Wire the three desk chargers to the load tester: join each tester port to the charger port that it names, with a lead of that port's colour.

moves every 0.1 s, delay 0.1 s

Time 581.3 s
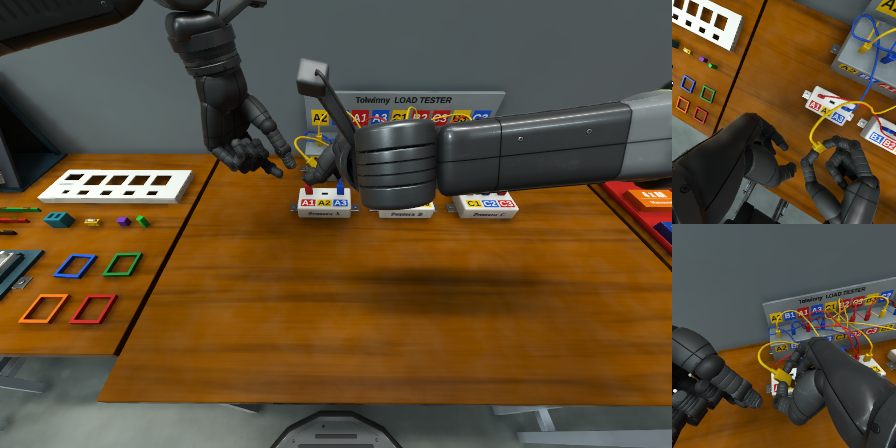C550 R492567335436571530542499591005t517533606i518560608m507545563r490543556l478542551e590525288 L482558327564570469563429469010t515471625i515435625m506456574r490460566l479461559e407516282 E500536

R499499499 L503501502500500500500
hold
L500499499
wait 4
R502499499 L501498499
hold
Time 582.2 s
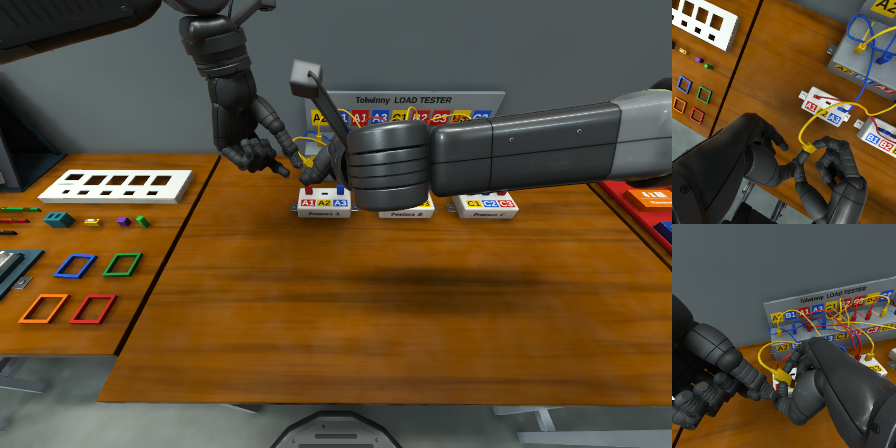C550 R491567335436571530542499591005t517533606i518560608m507545563r490543556l478542551e588525289 L483559328564570469563429469010t515471625i515435625m506456574r490460566l479461559e409516283 E500536

hold
L501499499
hold
hold
Rt500507497 L505502504500498500500t500499500i500502500
Ri502491494 L510505509500497500500
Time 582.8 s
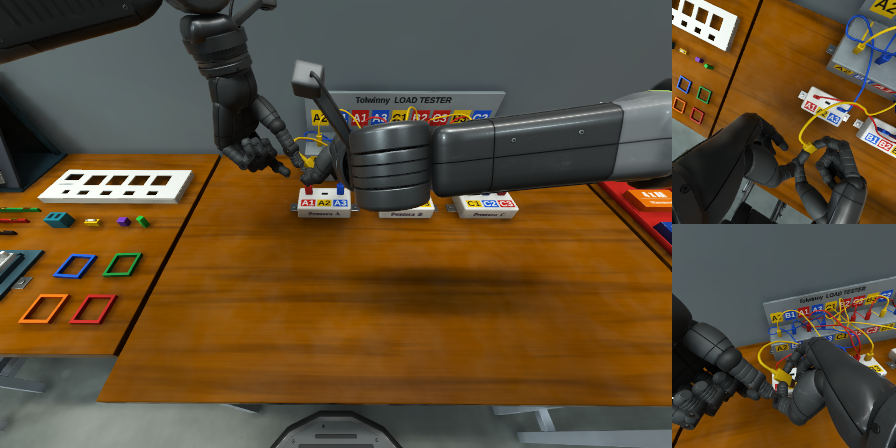C550 R491567335436571530542499591005t517533606i518560608m507545563r490543556l478542551e589525289 L484559328564570469563429470010t515471625i515435625m506456574r490460566l479461559e410516283 E500536

Rt501506498 L513506512500496501500
Ri502492495 L513505512
Rt500506498 L510504510
R500498498i501493496 L508503508
L505501504
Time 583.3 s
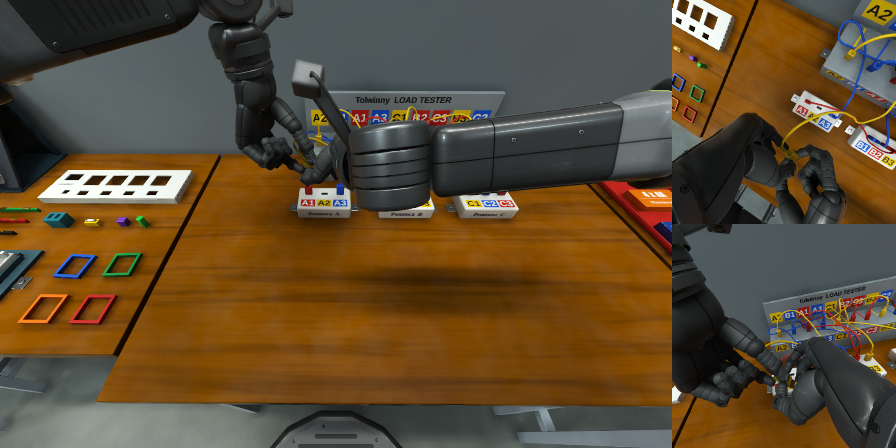C550 R491567335436571530542499591005t518532607i519560607m507545563r490543556l478542551e589525289 L489562334565571472565429472008t515470625i515437626m506456574r490460566l479461559e416517287 E500536

hold
hold
Rt500505498 Lt500496500i500503500
Lt500494500i500505500
Lt500494500i500505500
L500499499t500494500i501506500
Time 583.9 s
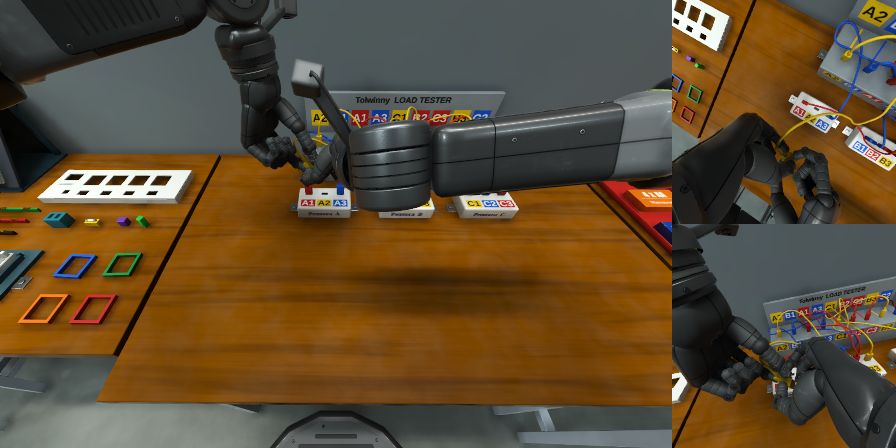C550 R491567335436571530542499591005t517532607i518560607m507545563r490543556l478542551e589525289 L490562335565571472565429472003t515466625i516440626m506456574r490460566l479461559e417518288 E500536

Lt500494500i501506500
Lt500499499
Lt501494498i501505498
Lt501489496i501510496m500500497r500500498l500500498
Rt500504498i501495497 Lt501485495i502512495r500500497l501500497
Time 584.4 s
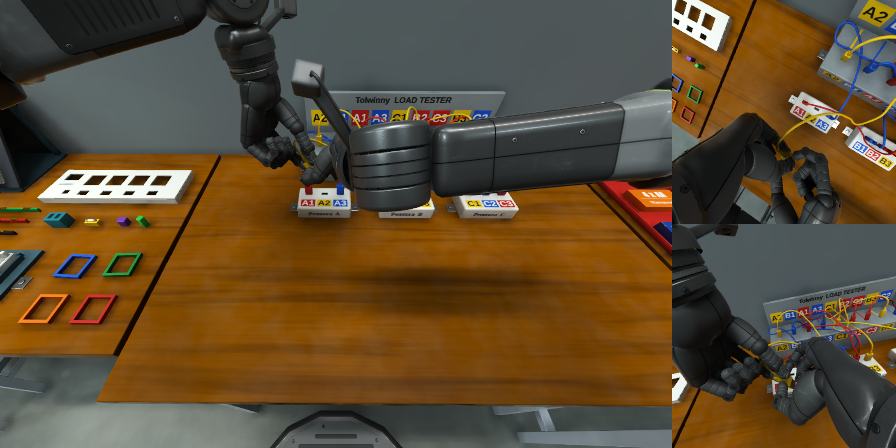C550 R491567335436571530542499591005t517532607i518560607m507545563r490543556l478542551e589525289 L490562335565571472565429472000t515464625i516444626m506456574r490460566l479461559e417518288 E500536

Rt500501499i500498499 Lt501486495m500500497
Rt500499500i500501500 Li502513495m500500497r500500497l501499497
Rt500498500i500501500 Lm500500497r500500497
Rt500497500i500502500 Lm500500497l500500498
Rt500497500i500502500 Lm500500497r500500497l500500498
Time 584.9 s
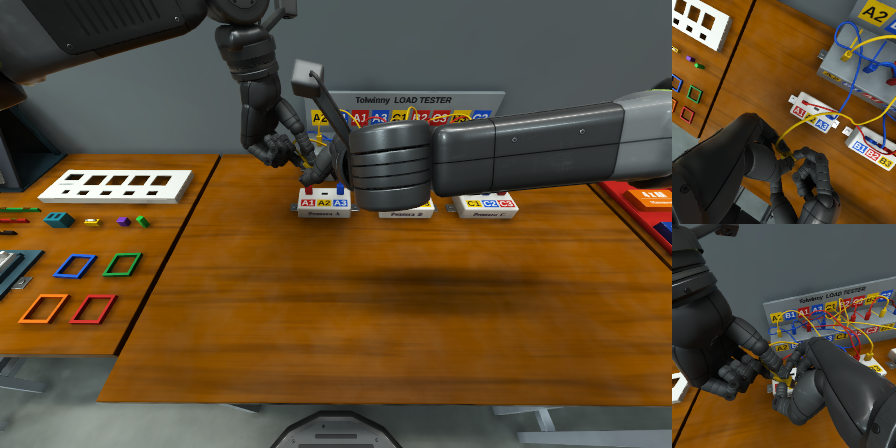C550 R491567335436571530542499591007t518531607i518561607m507545563r490543556l478542551e589525289 L490562335565571472565429472000t515462624i516444626m506456569r490460561l479460555e417518288 E500536

Rt499495500i499506500m500500502r500499501l500499501
Rm500499506r500499502 Lm500500497r500499497l500499498
Rr500498506l501498505
Rm500500506r500499504l501499504 Lm500500497l500499498
R501499499m500500506r500497504 Lm500499498r499499499
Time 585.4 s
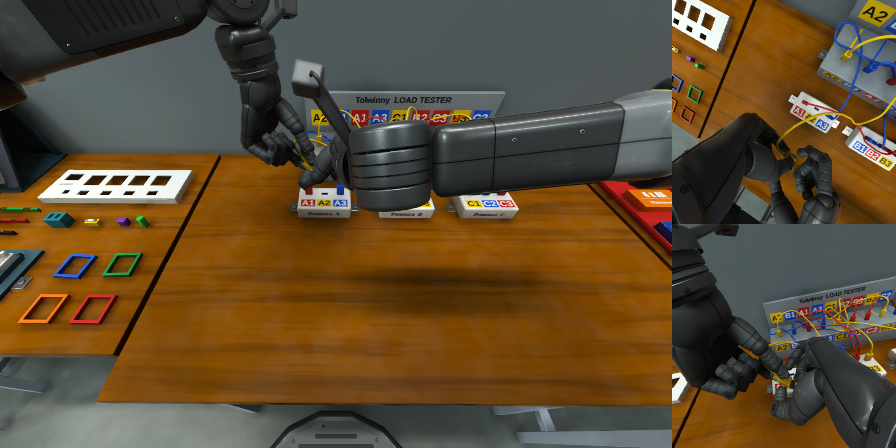C550 R491567335436571530542499591015t517525607i517567607m507544568r490541560l478540554e589525289 L490562335565571472565429472000t515462624i516444626m506456565r491459557l479459552e417518288 E500536

R506496497r500498503l500500502
R511493494r500499503
R517493491l500500502e515495491 Lm500500499r500499499
R519496489r500500502
R517501491r500500502l500500502
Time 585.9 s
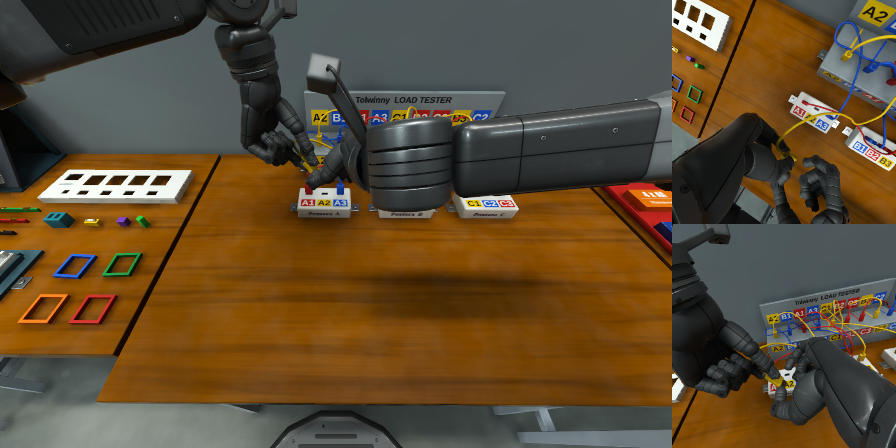C550 R496565332436571530542499591015t517525607i517568607m507544574r490539564l478540557e592524287 L490562335565571472565429472000t515462624i516444626m507455563r490458556l478459551e417518288 E500536

R514504493
R508503496r500501501
R504501497l501500501
hold
hold
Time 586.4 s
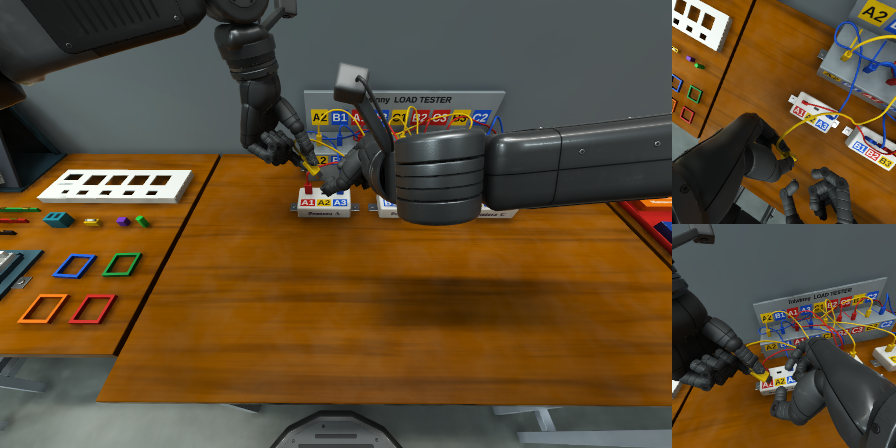C550 R500566330436571530542499591015t517525607i517568607m507544574r490540566l478539559e598525284 L490562335565571472565429472000t515462624i516444626m507455563r490457556l478459551e417518288 E500536

hold
R504499499 L501492501502503501500
R507498500 L502484504505507503500
R510497500500499500500 L503475507509511505500e515485498
R511497499500498500500 L504471509512514506500e517482497
R512497499500498500500 L504468510513515507500
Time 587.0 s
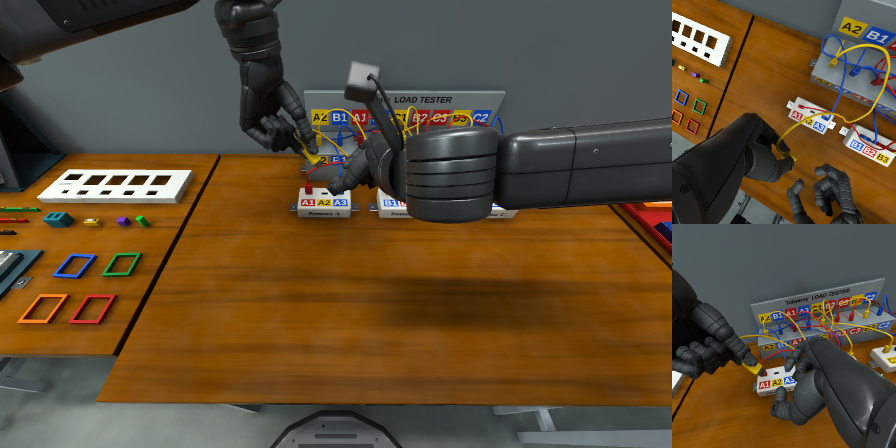C550 R503566330436571530542499591015t517525607i517568607m507544574r490540566l479539559e600526283 L490556337559576471565435460000t515462624i516444626m507455563r490457556l478459551e420515287 E500536

R513497499500498500500 L504467510513516507500
R515497500500498500500 L504468510513516507500
R517496500500497500500 L504470510513516507500
R519496501 L505473509513516507500
R520496500500497500500e519503485 L505477509513517507500
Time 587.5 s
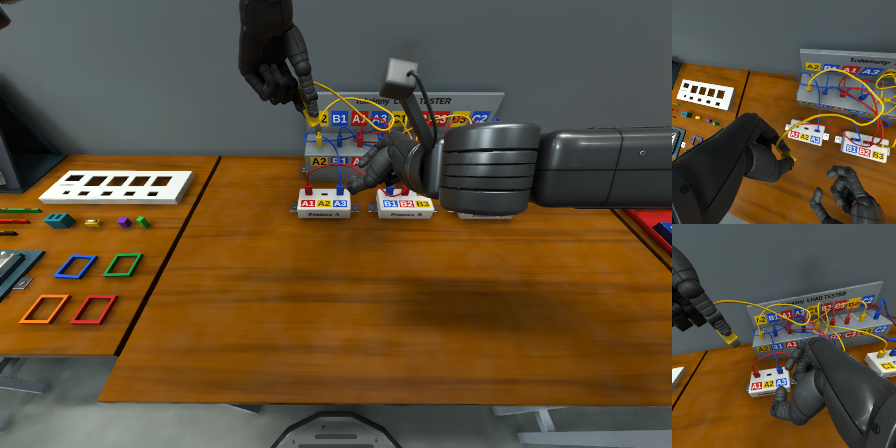C549 R510565331435571527538500592015t517525607i517568607m507544574r490540566l479539559e608528278 L492542343542587475557453432000t515462624i516444626m507455563r490457556l478459551e428508286 E500536

R520496500500497500500e518502482 L504482509514517507500
R520495500500497500500 L503487509514516507500
R520496500500497500500 L503493509513516507500e501497497
R520495501 L503493509513516507500e499495496
R520496500500497499500 L503495508513516507500e498496497
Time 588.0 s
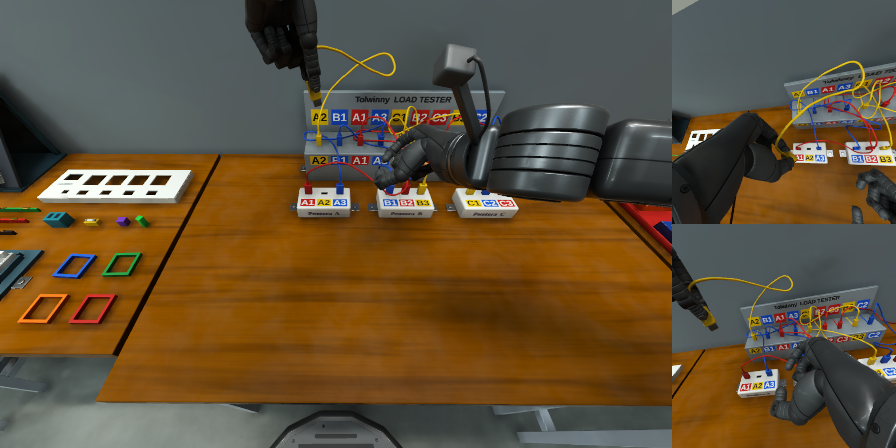C550 R520563331433571524534500594015t517525607i517568607m507544574r490540566l479539559e617529269 L493536348526596486539476411000t515462624i516444626m507455563r490457556l478459551e430504284 E500536

R519496500 L503497508513516507500
R519496501500497500500 L503498509513516507500
R519495501500497500500 L503501509513516506500t502487496l500499500
R519496500500497500500 L503515508512515506500
R518495500500497500500 L502532507511513505500
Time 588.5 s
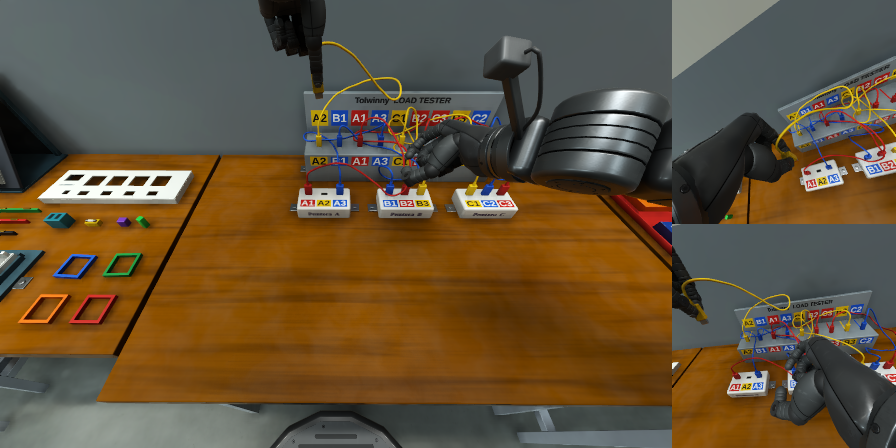C550 R530562332433571521529500596015t517525607i517568607m507544574r490540566l479539559e624532261 L495536353513599501515500401000t515463624i516444626m507455563r490457556l478458551e428504283 E500536

R517496500 L500549504507509504500e485517507
R516496501500498500500 L499558501e487519508
R514497500500498500500 L499562499501501500500e492520510
R512497500500498500500 L500563499e494524512
R510497499 L500561499e497524512
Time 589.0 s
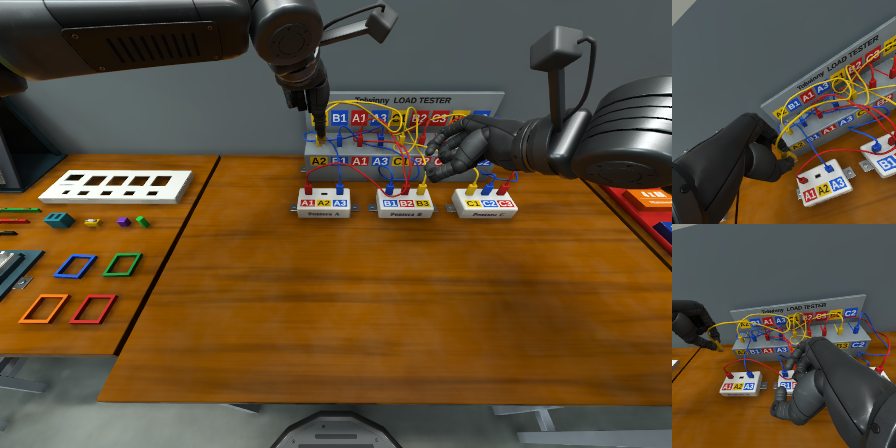C550 R538561332432571518526500597015t517525607i517568607m507544574r490540566l479539559e628535254 L495561356509599509504508400000t515463625i516444626m507455563r490457556l478458551e423511286 E500536

R509498499500499500500 L499558498e498525512
R508498500500499500500 L499545499e500519509
R506497500 L499532499e501515507
R504498499500499499500 L499518499e502508504
L499510499
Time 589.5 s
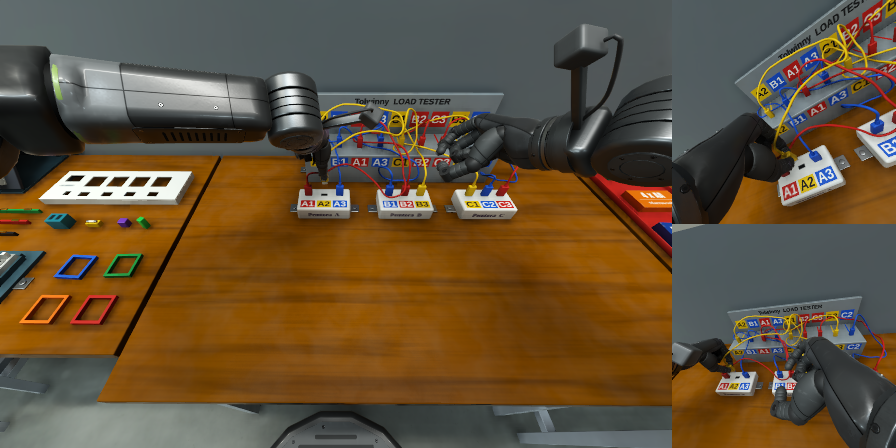C549 R542561332431571517524500597015t517525607i517568607m507544574r490540566l479539559e630536251 L495584356509599509504508400000t515463625i516444626m507455563r490457556l478458551e422521291 E500536

hold
hold
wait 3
R498499499 L498498499
R497498499
hold
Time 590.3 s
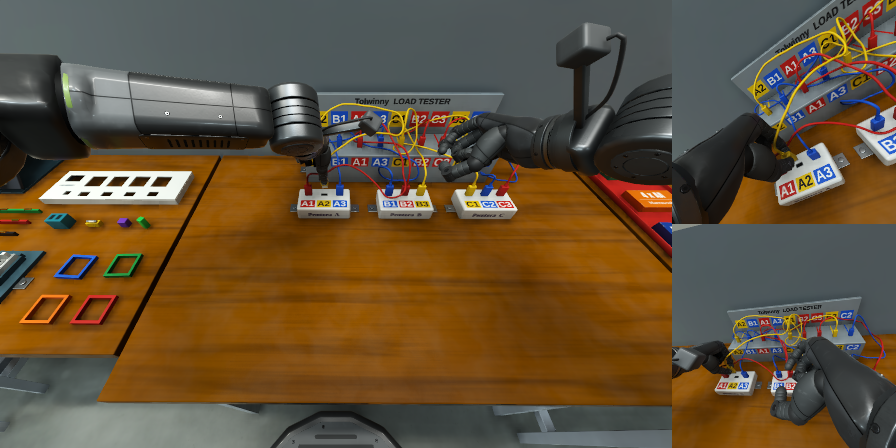C549 R542561332432571517524500597015t517525607i517568607m507544574r490540566l479539559e630537251 L495586356509599509504508400000t515463625i516444626m507455563r490457556l478458551e422522292 E500536

hold
hold
L499504499499499502500
L499509499498499503500
L500512499498499503500
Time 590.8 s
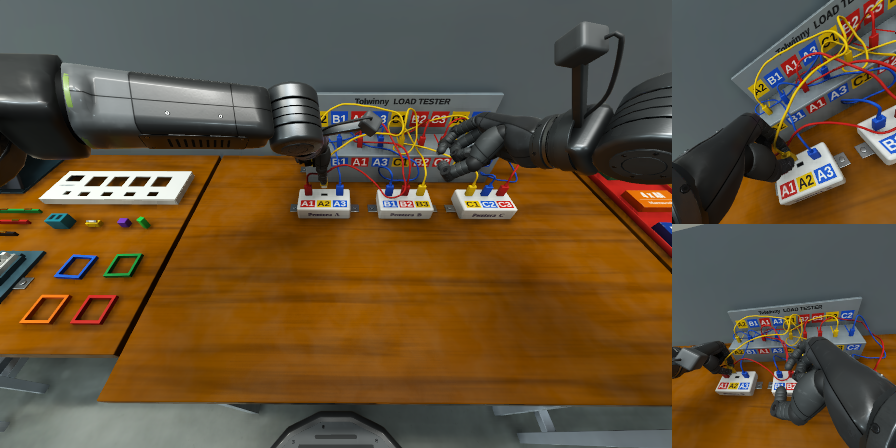C549 R542560332432571517524500597015t517525607i517568607m507544574r490540566l479539559e630536251 L495586356507599508505508400000t515463625i516444626m507455563r490457556l478458551e422522292 E500536

L499510500499499502500
L499508500
L499506499
L499505499
L500505499
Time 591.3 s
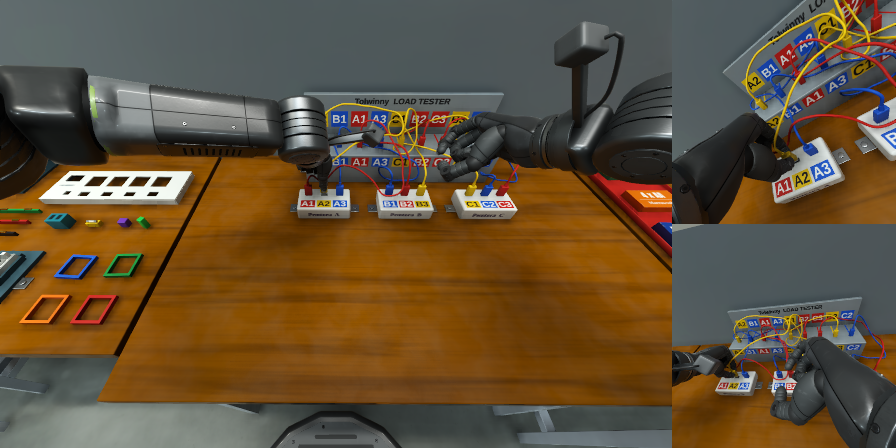C549 R542561332432571517524500597015t517525607i517568607m507544574r490540566l479539559e630536251 L495591356505600507506507400000t515463625i516444626m507455563r490457556l478458551e424524293 E500536

L499504499
hold
hold
R499499499 Lt502484494i503515494
Lt503475489i505524489m500500501r500500501l500501501
L499502499t504470486i506528485
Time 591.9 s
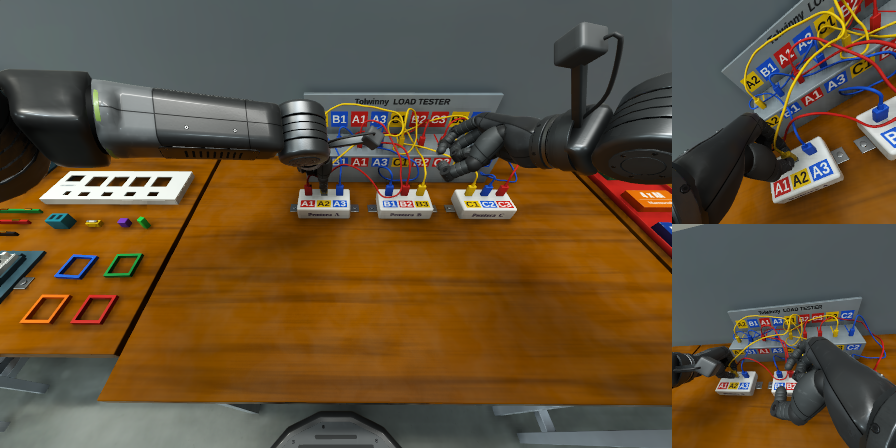C549 R542561333432571517524500597015t517525607i517568607m507544574r490540566l479539559e630536251 L495592356505600507505507400000t515462624i516444626m507455563r490457556l478458551e424525294 E500536

L499502499r500499500
L499503499499499500500l501500499
L499504499m500500499
L499505499
L498507499
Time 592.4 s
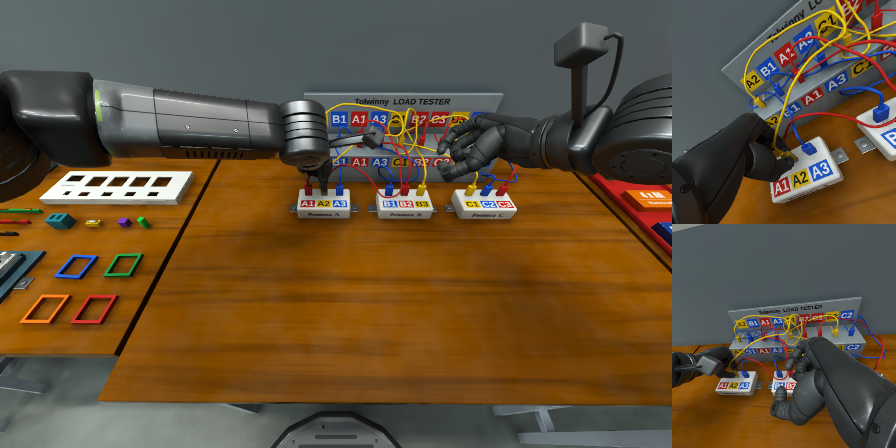C549 R542561332432571517524500597015t517525607i517568607m507544574r490540566l479539559e630536251 L495592356505600507506506400000t515462624i516444625m507455563r490457556l478459551e425525294 E500536

L498509499
L498511498500499501500
L498513498
L498513498
L498512499499500500500
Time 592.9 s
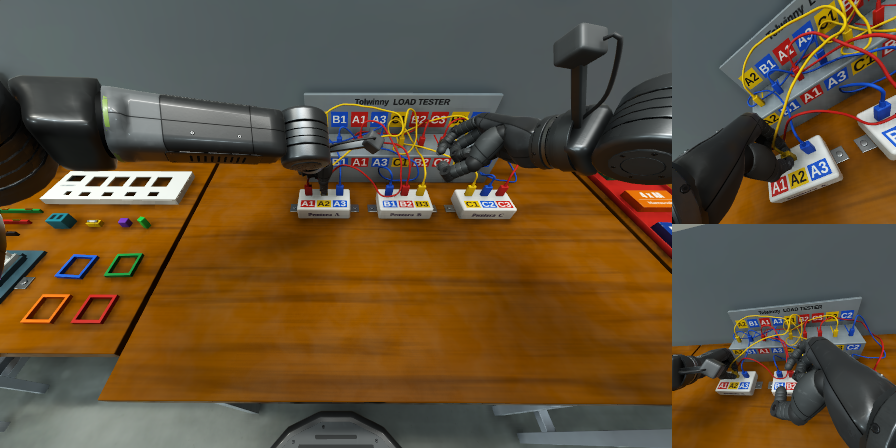C549 R542561333432571517524500597015t517525607i517568607m507544574r490540566l479539559e630537252 L495594356505600507507507401000t515461624i516444625m507455563r490456556l478459551e425526295 E500536

L498512499
L498512499
hold
hold
L498508499t503476490i505524489e502501501
L498504499t503479492i504521491e502498500
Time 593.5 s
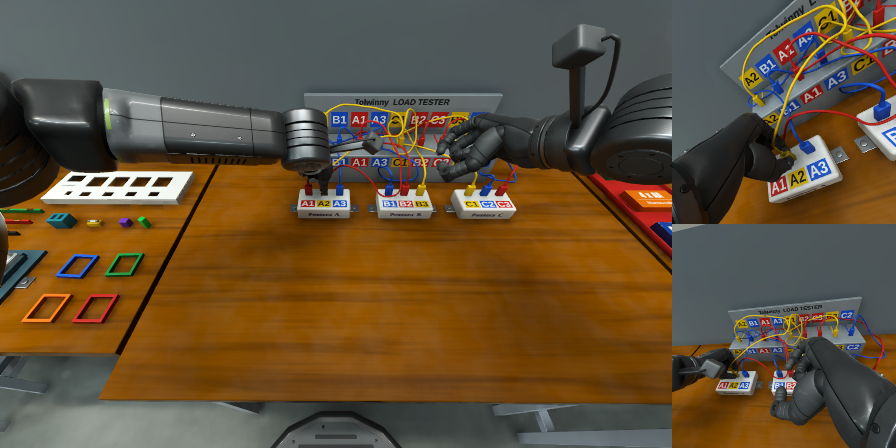C549 R542561333432571517524500597015t517525607i517568607m507544574r490540566l479539559e630537252 L495594357505600508507507401000t515461624i516444625m507455563r490456556l478459551e425527295 E500536

L499500499t502481493i503519492
L499496499t502483493i503517493
L499496499t502484494i503516494
Lt502485495i503515495
Li503514495
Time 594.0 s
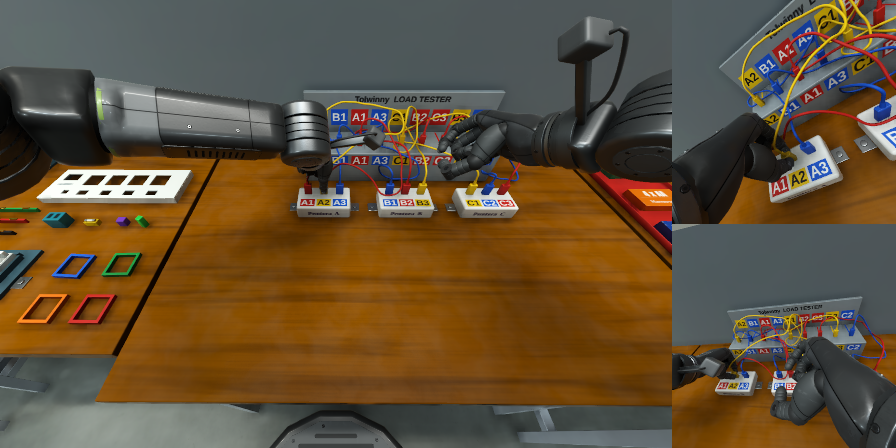C550 R542560332432571517524500597015t517525607i517568607m507544574r490540566l479539559e630536251 L495592355504600506507506400000t515462624i516444626m507455563r490456556l478459551e425525293 E500536

Lt502486495
hold
Lt501488496i501512495m500500501r500501500l500500501
L500499499t500496498i499504498m500501505r500501502
L499500499t500505499i499495499m500499507r500501505l501502505
L499500499t500508500i498492500m500501509r500502508l501502508
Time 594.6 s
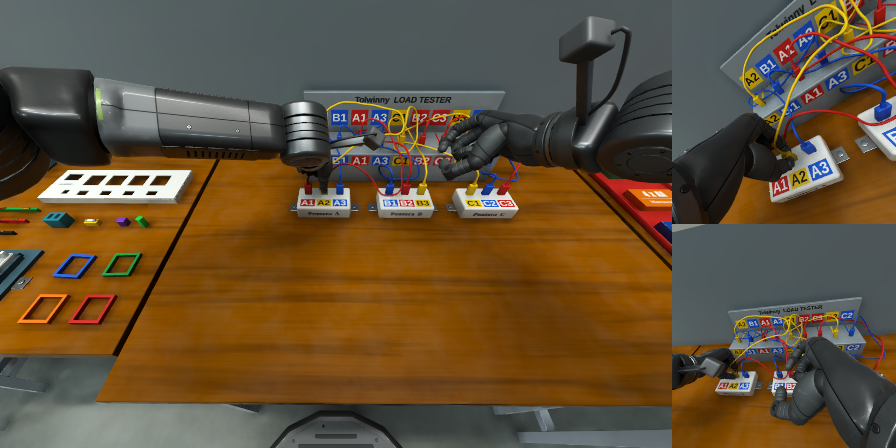C550 R542560332432571517524500597015t517525607i517568607m507544574r490540566l479539559e630536250 L495592355504600507507506400000t515463625i517443626m507455564r490457557l478459551e425524293 E500536

Lt500509500i498492500
Lt500506500i498493500r500501504
R500499498500499499500 L499497499t500502500i499495500m500500502
R502496495499499496500 L499489499i499496500r500501501
R505493491499498493500 L499478499
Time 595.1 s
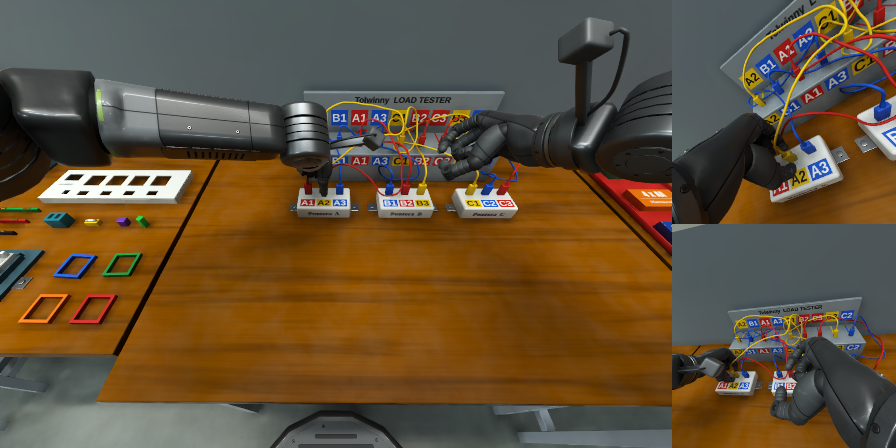C550 R542560332432571516523500597015t517525607i517568607m507544574r490540566l479539559e630536251 L495592355504600507507506400011t515472624i515435625m507456573r490459565l479461559e425525294 E500536

R506490488499497490500 L499469499
R507490486499497489500 L499461499i500501500e501481492
R508489485499496487500 L499452498i500502500
R508489484498496486500 L493446493i500503500
R509488484498496486500 L485447485
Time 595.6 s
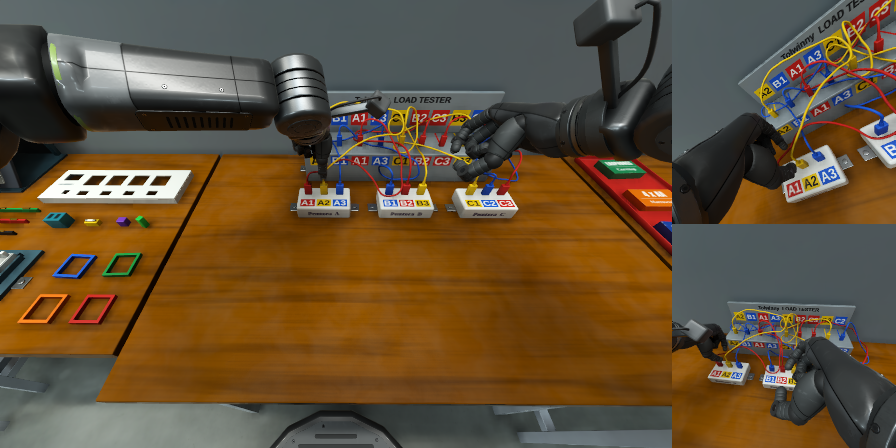C550 R546557327443581512519498598015t517525607i517568607m507544574r490540566l479539559e630534249 L495577355504600507507506400012t515471624i515433625m507456574r490460566l479461559e425517290 E500536

R508488485498496486500e498487497 L474456475499501501500
R508489484499496486500 L464467466498502501500e464483474
R508489484499496486500 L459477460498502501500
R508489484498496486500 L456481458498502501500
R508489485498496486500 L456483457498502501500
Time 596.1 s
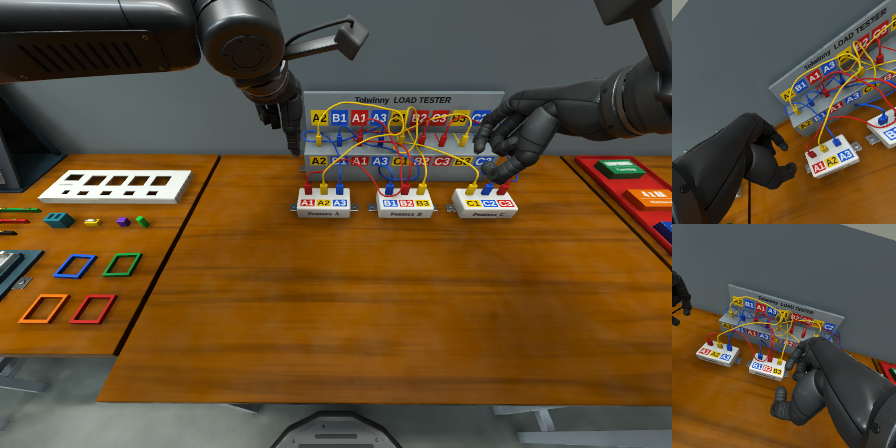C550 R551552319462592507512497599015t517525607i517568607m507544574r490540566l479539559e630528247 L483559344504600505505505400011t515471624i515435625m507456574r490460566l479461559e411509280 E500536

R509489485498496486500 L456483458498502501500
R509489484498496486500 L456484457498502502500e460503463
R509489484498496487500 L456483457498502502500e461505460
R508490485499497487500 L457483457498502501500e463511461
R507491487499497489500 L458484459498502501500e465522468
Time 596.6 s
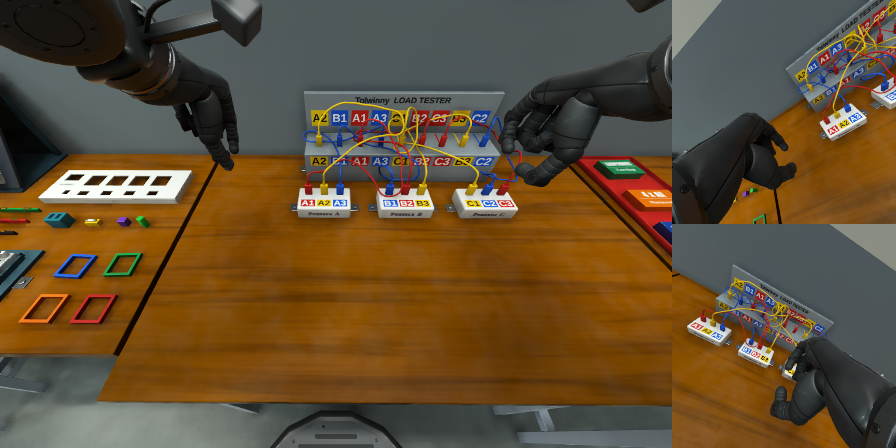C550 R557548312484599502505499600015t517525607i517568607m507544574r490540566l479539559e628524247 L462551324502600503502503400011t515471624i515435625m507456574r490460566l479461559e390510263 E500536

R506492489499497490500 L463487464498502501500
R505493491499497492500 L469489471498501501500
R504495493499498494500 L479492480498501501500e487513486
Re499501503 L490495489
R501499498
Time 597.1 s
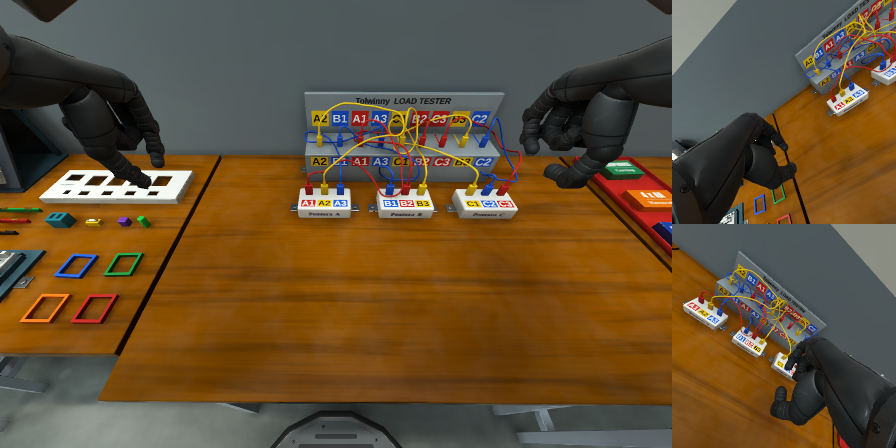C549 R560545308499600500500500600015t517525607i517568607m507544574r490540566l479539559e628521247 L446545308501600501500501400011t515471624i515435625m507456574r490460566l479461559e377519250 E500536

hold
hold
hold
hold
hold
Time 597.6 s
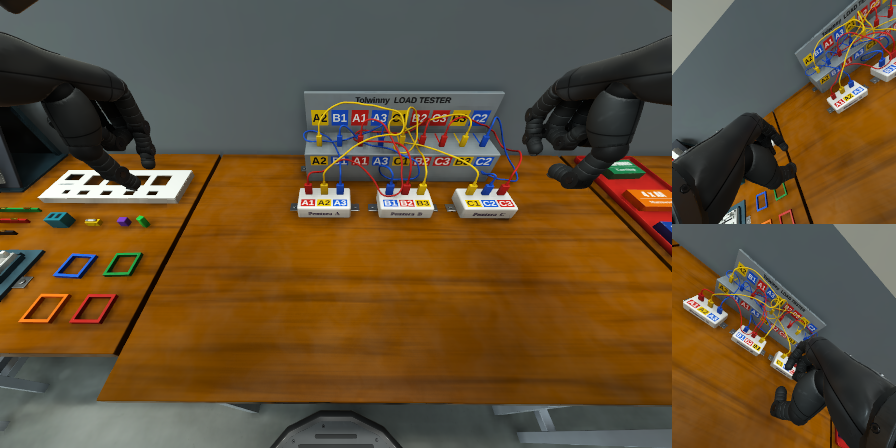C550 R560545307499600500500500600015t517525607i517568607m507544574r490540566l479539559e627521247 L445544307500600500499500400011t515471624i515435625m507456574r490460566l479461559e376520250 E500536

R501499499
hold
hold
hold
hold
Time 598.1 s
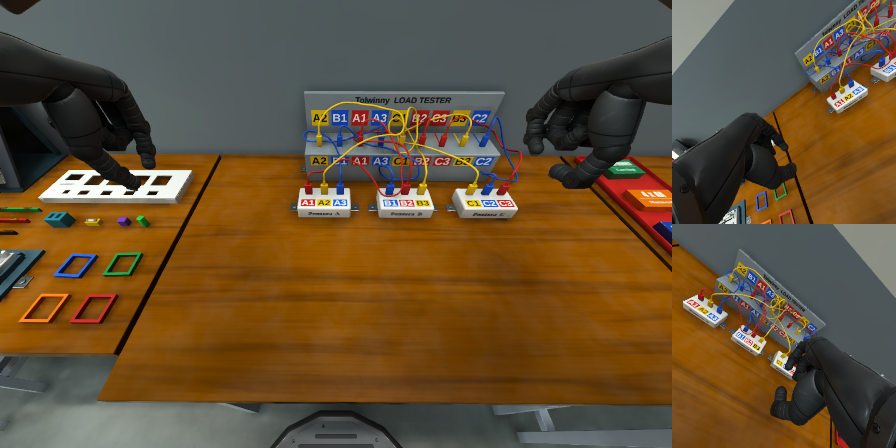C550 R561545307499600500500500600015t517525607i517568607m507544574r490540566l479539559e627521247 L445545307500600500499500400011t515471624i515435625m507456574r490460566l479461559e376520250 E500536

hold
hold
hold
hold
hold
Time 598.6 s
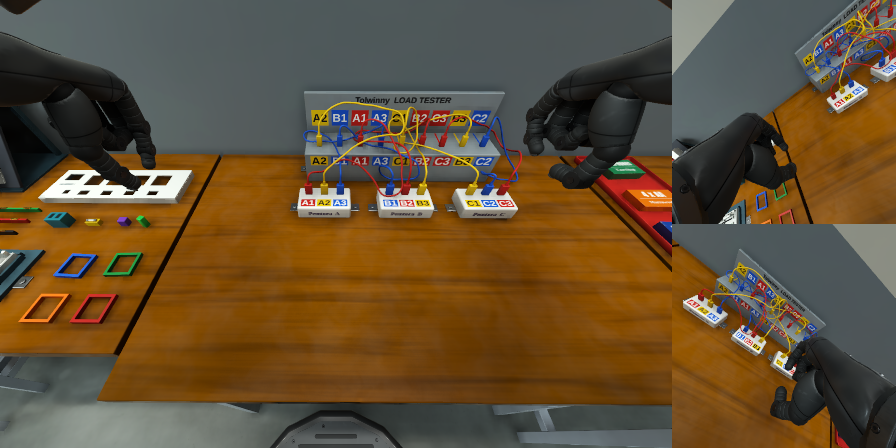C550 R561545307499600500500500600015t517525607i517568607m507544574r490540566l479539559e628521247 L445545307500600500499500400011t515471624i515435625m507456574r490460566l479461559e376520250 E500536

done
